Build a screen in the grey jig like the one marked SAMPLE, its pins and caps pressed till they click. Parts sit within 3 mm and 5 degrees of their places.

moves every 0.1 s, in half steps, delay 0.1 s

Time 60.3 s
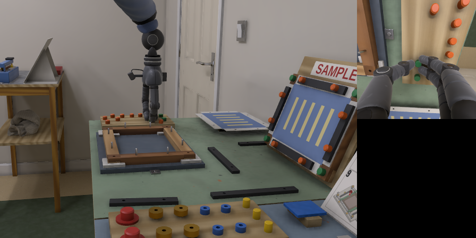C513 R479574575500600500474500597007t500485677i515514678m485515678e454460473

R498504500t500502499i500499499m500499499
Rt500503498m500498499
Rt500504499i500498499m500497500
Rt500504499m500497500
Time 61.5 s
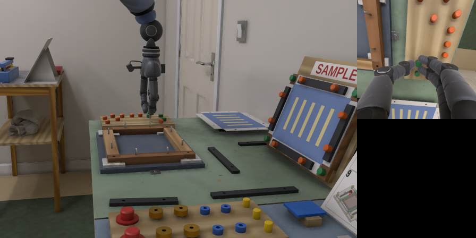C513 R477566574500600500468500595005t500486677i515513678m485514678e454455471

R466496461500462500500
R464496459500462502500
R464496459500462502500
R464496459500462500500
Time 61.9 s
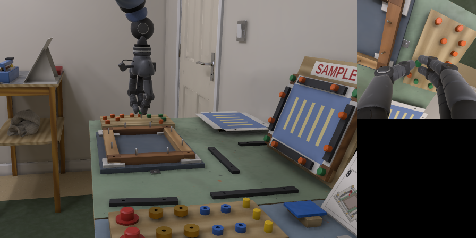C513 R470565565500600500443500582005t500486677i515513678m485514678e456449463

R464498461500462500500
R464498461498462502500
R464498461498462502500e500472474
R464496461500462502500t500503499m500496498
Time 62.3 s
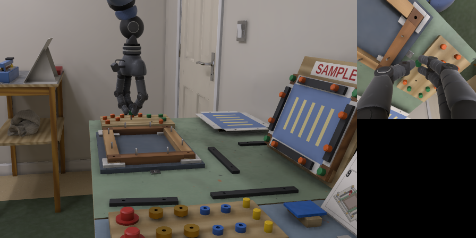C513 R462564557500600500422500563005t500486677i515513678m485514678e458444455

R464496459500462500500
R464498459500462500500
R464498461498462502500
R464498461498464502500
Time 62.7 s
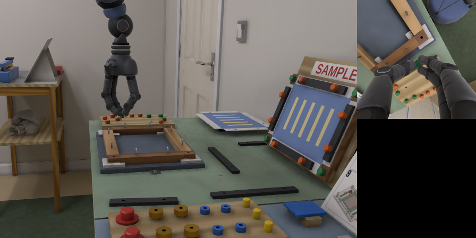C513 R455563548501600500408501538005t500486677i515513678m485513678e458438448

R466500463500464500500
R467502465500464500500
R473506470498470502500e497484484
R480510478498478502500
